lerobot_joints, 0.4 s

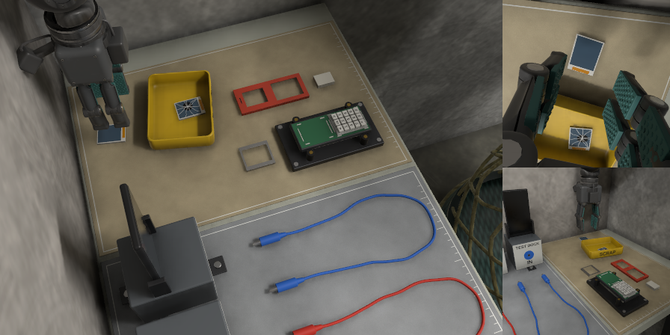R joints 101 -5 19 52 -22 -53 15, 957 -15 73, 0 1 -100, 13 -99 -1, 48. Torso joints 715. Base. Camera 747 419 656, 1 -49 -87, -100 0 -1
{"j1.pos": 101.4, "j2.pos": -5.3, "j3.pos": 19.2, "j4.pos": 51.6, "j5.pos": -22.0, "j6.pos": -52.6, "j7.pos": 15.2, "grip.pos": 43, "t1.pos": 715.1, "forward.pos": 0.0, "left.pos": 0.0, "turn_left.pos": 0.0}

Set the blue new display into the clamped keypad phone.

{"j1.pos": 98.1, "j2.pos": -6.1, "j3.pos": 18.5, "j4.pos": 47.4, "j5.pos": -21.9, "j6.pos": -52.6, "j7.pos": 15.5, "grip.pos": 43, "t1.pos": 715.2, "forward.pos": -0.1, "left.pos": 0.0, "turn_left.pos": 0.0}
